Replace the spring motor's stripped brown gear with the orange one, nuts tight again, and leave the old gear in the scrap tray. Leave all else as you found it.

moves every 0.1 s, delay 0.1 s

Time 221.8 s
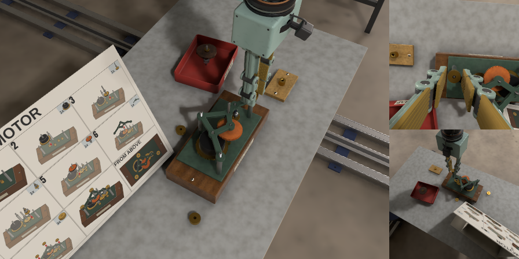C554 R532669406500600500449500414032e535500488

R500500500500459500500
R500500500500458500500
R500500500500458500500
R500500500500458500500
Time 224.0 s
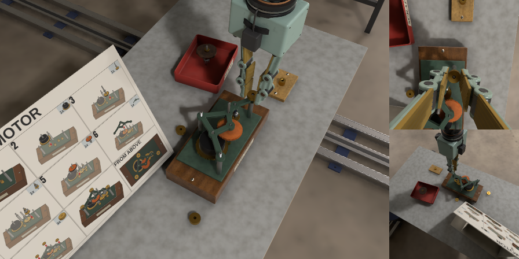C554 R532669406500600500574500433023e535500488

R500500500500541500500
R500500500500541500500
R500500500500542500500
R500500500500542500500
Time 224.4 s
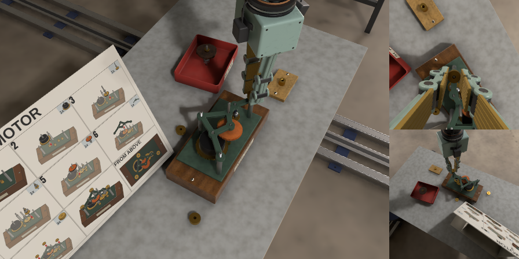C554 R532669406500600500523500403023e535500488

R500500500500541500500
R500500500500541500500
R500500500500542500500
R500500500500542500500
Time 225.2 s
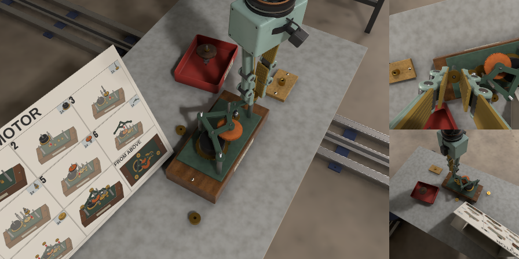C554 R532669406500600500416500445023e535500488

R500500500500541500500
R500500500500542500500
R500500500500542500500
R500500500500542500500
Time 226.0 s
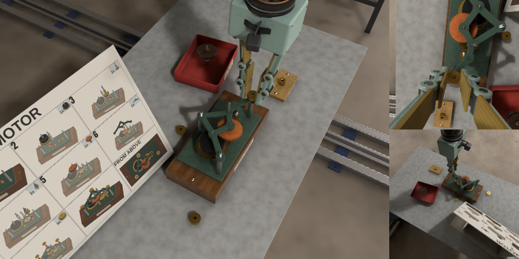C554 R532669406500600500420500560023e535500488

R500500500500542500500
R500500500500542501500
R500500500500541500500
R500500500500541499500
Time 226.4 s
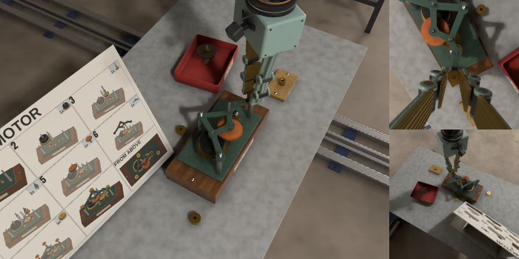C554 R532669406499600500469500595023e535500488

R500500500500542499500
R501500500500542500500
R501500500500542501500
R500500500500542501500
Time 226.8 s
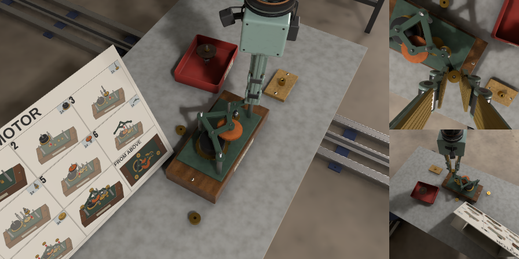C554 R532669406500600500528500596023e535500488

R500500500500543500500
R500500500500543500500
R500500501500543500500
R500500501500533500500
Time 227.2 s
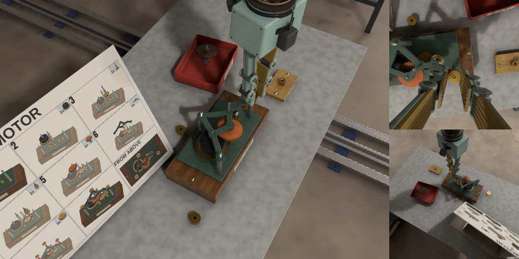C554 R532669406500600500578500563024e535500487

R500500500500516500500
hold
hold
R500500500500500500510
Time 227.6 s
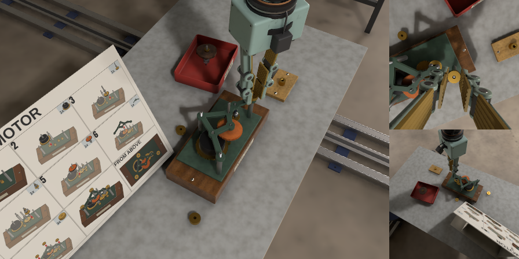C554 R532669406500600500589500545023e535500487

hold
hold
hold
hold
hold
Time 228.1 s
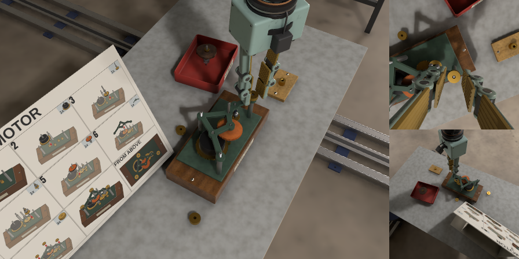C554 R532669406500600500589500545033e535500487

R500498500
R500493500
R499487500
R497479500
R492476501500498499500
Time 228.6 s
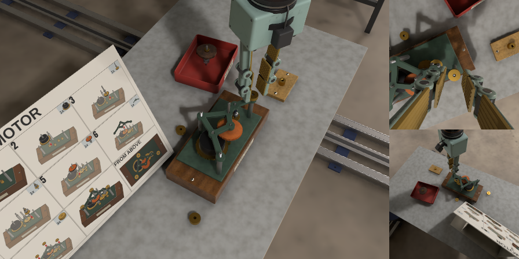C554 R532666406500600500589500545033e535499489

R485481502500491499500
R479491503500484500500
R476499502500481500500
R476500502501482500500
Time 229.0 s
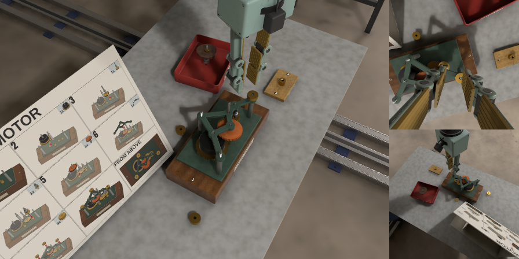C554 R525659406500600500581500559033e532494493

R475500502501482500500
R475500503500481501500
R475501503500481501500
R476500503500482501500
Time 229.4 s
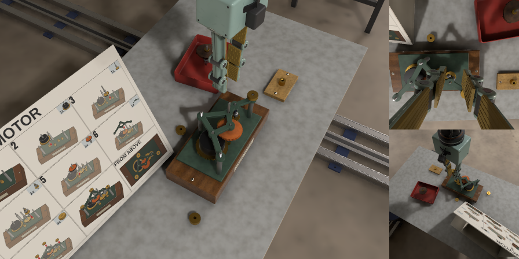C554 R515659408500600500562500579033e526495494

R476502502500482500500
R476502502500482500500
R476506500500481501500
R477510498500482501500
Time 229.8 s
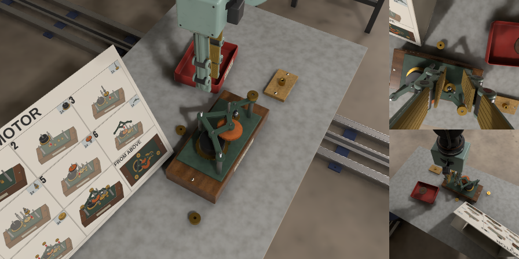C554 R505660408501600500539500592033e520495494

R476517496500488501500
R476525492500492501500
R479535489500494501500
R482542488499495501500
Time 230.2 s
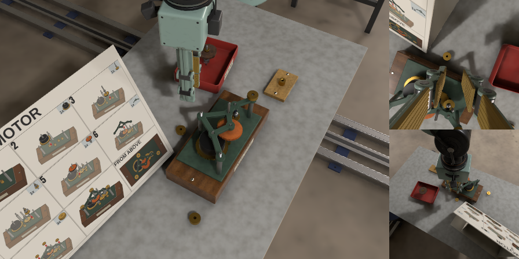C554 R495668406501600501522499598033e514500490

R487543490499496501500
R493540493
R497530497499499501500
R499518499
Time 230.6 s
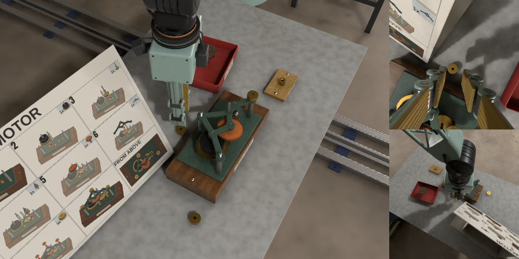C554 R490685402500600502517498599033e509513480

R500507500
hold
R500500500499500500500
R500500500
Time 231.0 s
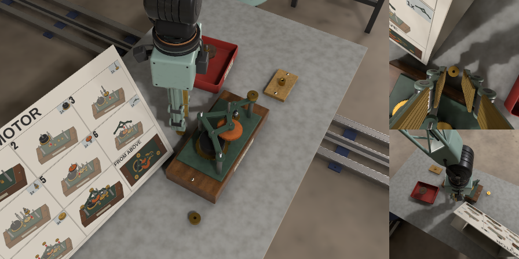C554 R490688402500600501517499599033e509515478

hold
R501501500
R501506500
R501513500
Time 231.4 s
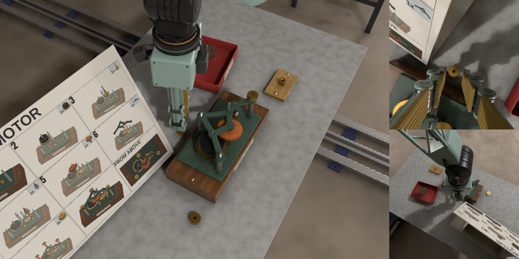C554 R490689402500600500517500599033e509515478

R500519500
R500521500
R500518499
R500511499
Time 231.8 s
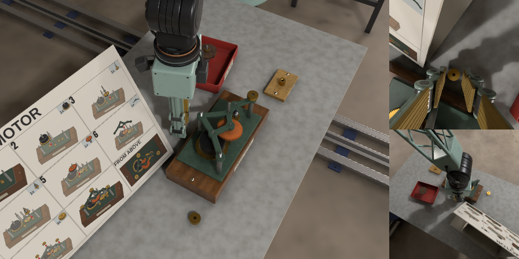C554 R490696402500600501517499599033e508520475

R500505500
hold
hold
R500500500500500500486
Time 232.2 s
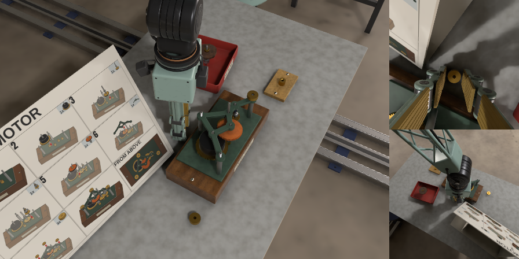C554 R490698402500600500517500599033e508522473

R500500500
hold
hold
hold
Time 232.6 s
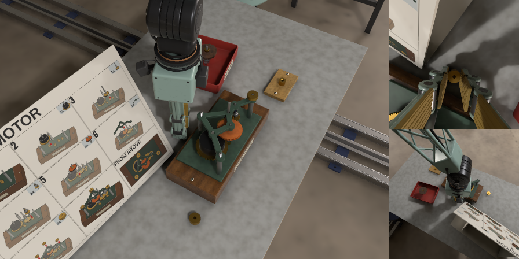C554 R490698402500600500517500599024e508522473

hold
R500500500500500500493
R500500500500500500504
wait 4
R500493500
R500485500
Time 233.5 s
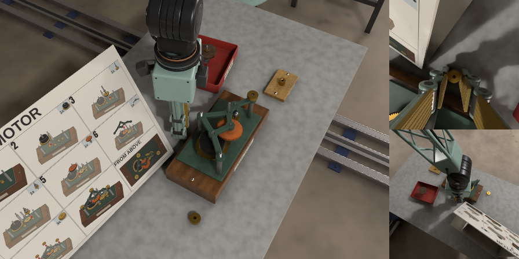C554 R490698402500600500517500599023e508522473

R500474500
R500468500
R500466500
R500470500500499500500
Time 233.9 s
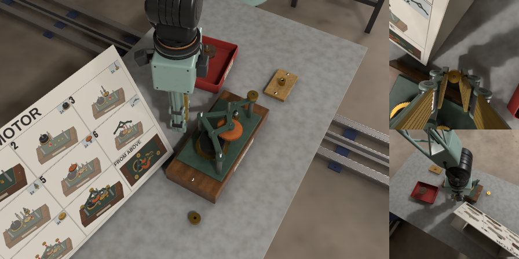C554 R490689402500600500517500599023e509515477

R500478500501493500500
R500484500501486500500
R500489500501482500500
R499489500500481500500
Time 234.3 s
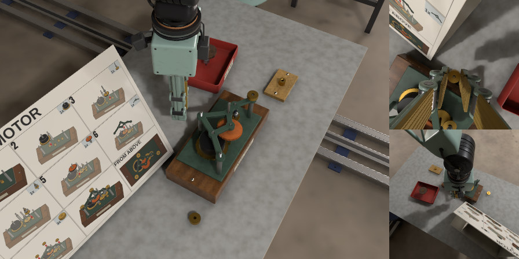C554 R490679402500600500507500600023e510510482

R499489500500480500500
R499488501500480500500
R500488500500481500500
R500488500501481500500
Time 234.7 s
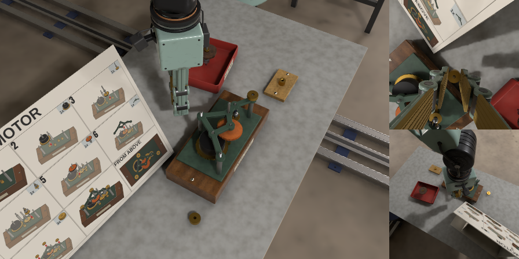C554 R490675402500600500478500598023e510507484

R500489500501481500500
R499489500501481500500
R500488500500481500500
R501488499500481499500
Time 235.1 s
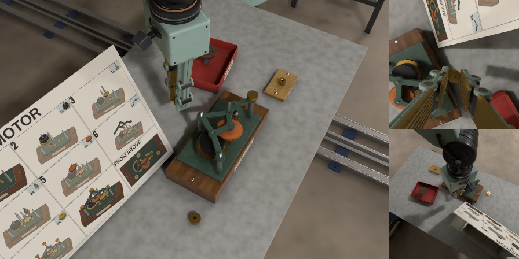C554 R490670402500600500452500588023e511505486

R502489498500481500500
R503489497500481500500
R506490496500481500500
R509492494500481500500
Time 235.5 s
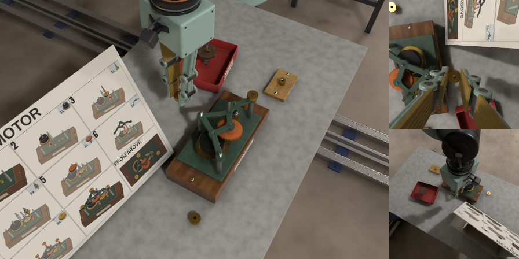C554 R491665402500600500429500571023e512503488

R512494492500481500500
R513496490500481500500
R514498490500481500500
R514500490500481499500
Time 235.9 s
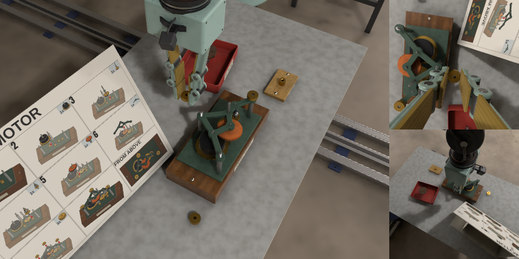C554 R495662398500600500412500548023e514502488

R515501490500481499500
R514502489500482500500
R510506492499488500500
R505509496499494500500
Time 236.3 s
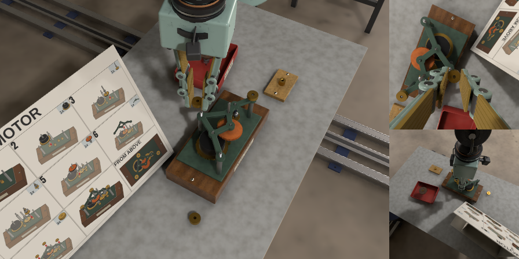C554 R501662394500600501403500522023e518505485

R502507499
R501503500
hold
hold
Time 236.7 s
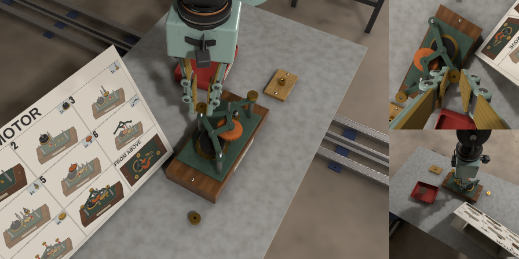C554 R503665393500600500401500517023e518506484

hold
R500502500
R500504500
R500505500
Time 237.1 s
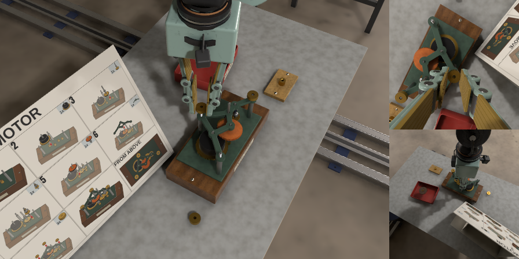C554 R503665393500600500401500517023e518506483

R500505501
R500505501
R500505500
R500504500
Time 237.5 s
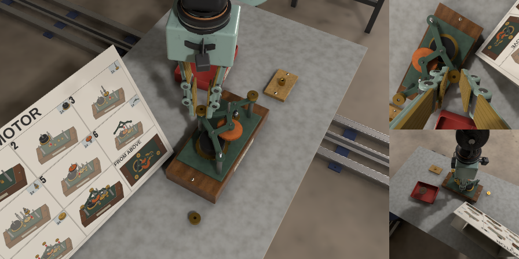C554 R502668393500600500401500517023e518507483

R500504500
R500504500
R500500500
hold
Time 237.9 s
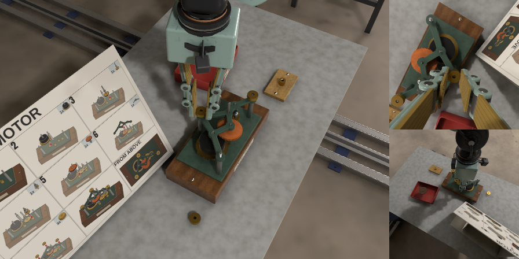C554 R502668393500600500401500517023e518508482

hold
hold
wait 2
R500500500500516500500
R500500500500534500500
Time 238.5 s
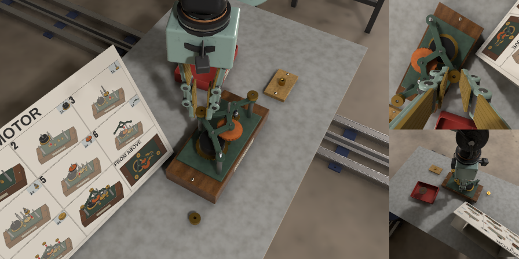C554 R502668393500600500402500519023e518508482

R500500500500542500500
R500500500500541500500
R500500500500541500500
R500500500500542500500
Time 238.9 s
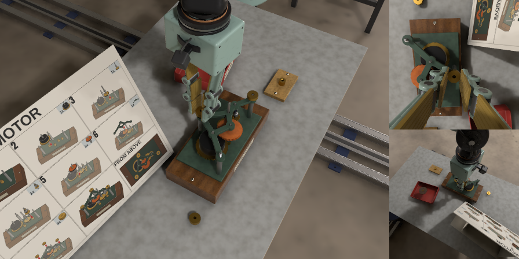C554 R502669393500600500429500571023e518508482

R500500500500542500500
R500500500500542500500
R500500500500542500500
R500500500500542500500
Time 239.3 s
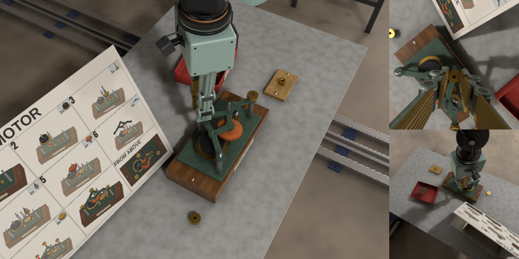C554 R503669393500600500483500599023e518508482

R500500500500542500500
R500500500500542500500
R500500500500541500500
R500500501500541500500
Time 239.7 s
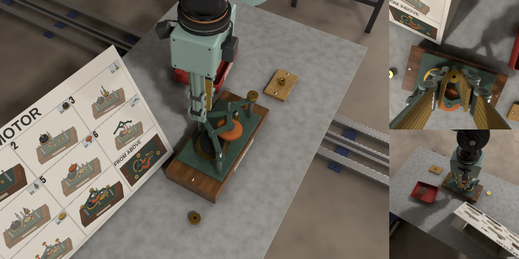C554 R502669393500600500543500590023e518508482

R500500501500542500500
R500500501500542500500
R500500501500542500500
R500500501500542500500
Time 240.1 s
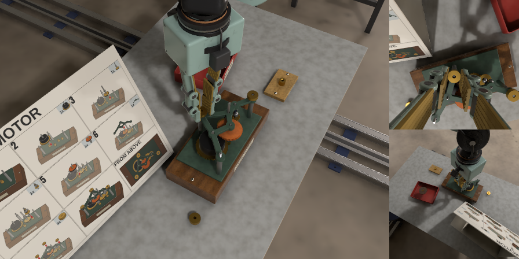C554 R502669393500600500587500550023e518508482

R500500501500539500510
R500500501500524500508
R500500501500509500500
hold
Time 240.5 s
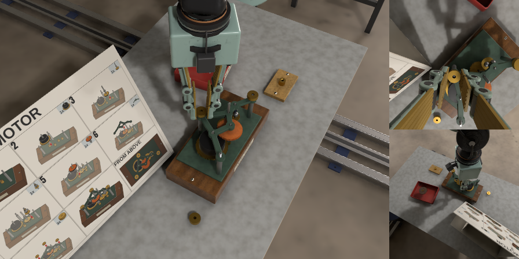C554 R502669393500600500600500507023e518508482

hold
hold
hold
hold
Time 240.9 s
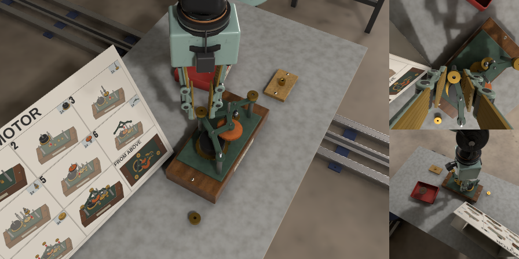C554 R502669393500600500600500507031e518508482

R500500499500495500500
R500500499500481500500
R500500500500466500500
R500500500500459500500
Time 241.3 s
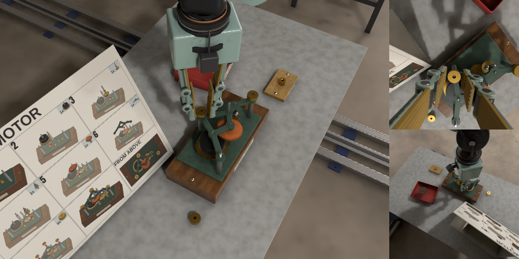C554 R502669393500600500597500524031e518508482

R500500500500458500500
R500500500500458500500
R500500500500458500500
R500500500500458500500
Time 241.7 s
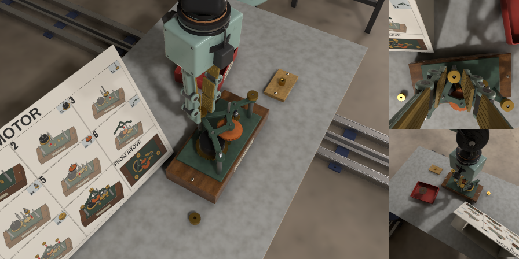C554 R502669393500600500565500576031e518508482

R500500500500458500500
R500500500500459500500
R500500500500459500500
R500500500500458500500
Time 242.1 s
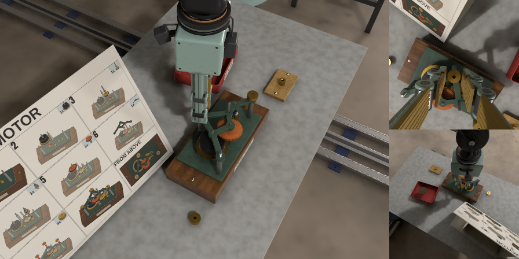C554 R502669393500600500510500599031e518508482

R500500500500458500500
R500500500500458500500
R500500500500458500500
R500500500500458500500
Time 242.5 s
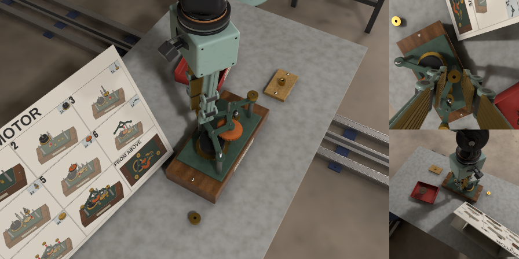C554 R502669393500600500451500587031e518508482

R500500500500458500500
R500500500500458500500
R500500500500459500500
R500500500500459500500
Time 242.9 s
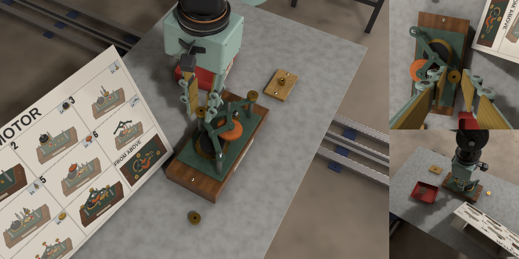C554 R502669393500600500409500542031e518508482

R500500500500458500500
R500500500500458500500
R500500500500458500500
R500500500500459500500
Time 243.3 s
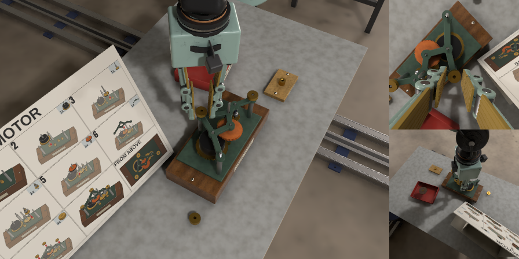C554 R502669393500600500401500483031e518508482

R500500500500458500500
R500500500500458500500
R500500500500458500500
R500500500500459500500
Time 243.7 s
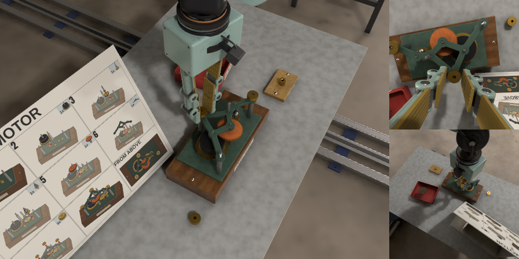C554 R502669393500600500429500429031e518508482

R500500500500459500500
R500500500500458500500
R500500500500458500500
R500500500500458500500
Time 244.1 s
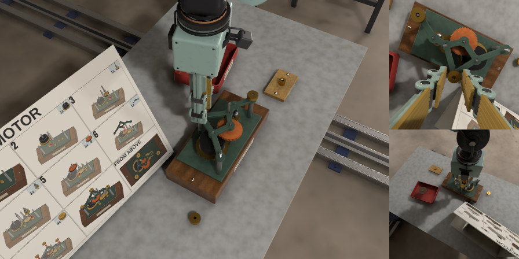C554 R502669393500600500483500401031e518508482

R500500500500458500500
R500500500500458500500
R500500501500459500500
R500500500500459500500
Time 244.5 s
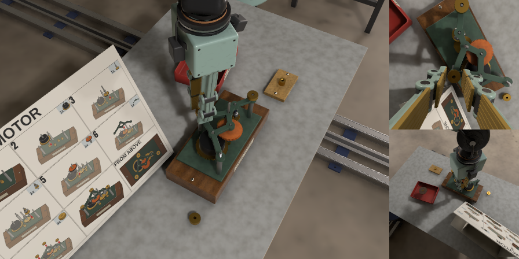C554 R502669393500600500543500410031e518508482

R500500500500459500500
R500500500500458500500
R500500500500464500488
R500500500500478500500
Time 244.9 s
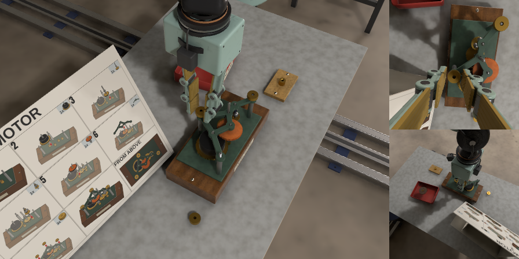C554 R502669393500600500586500450031e518508482

R500500500500491500500
hold
R500500500500500500493
hold
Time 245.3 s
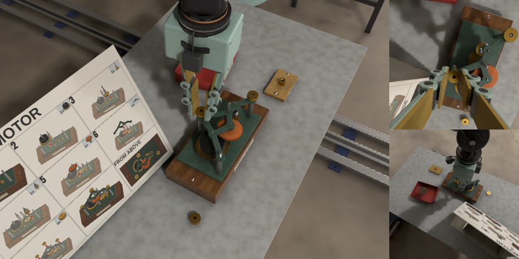C554 R502669393500600500592500462023e518508482

hold
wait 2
R500500500500517500500
R500500500500534500500
R500500500500542500500
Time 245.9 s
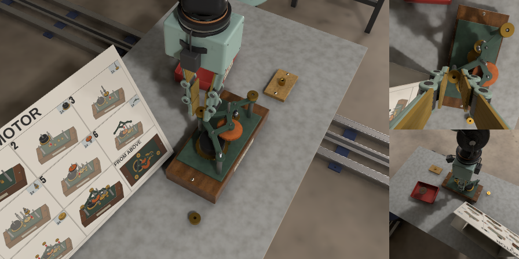C554 R502669393500600500585500447023e518508482

R500500500500542500500
R500500500500542500500
R500500500500542500500
R500500500500542500500
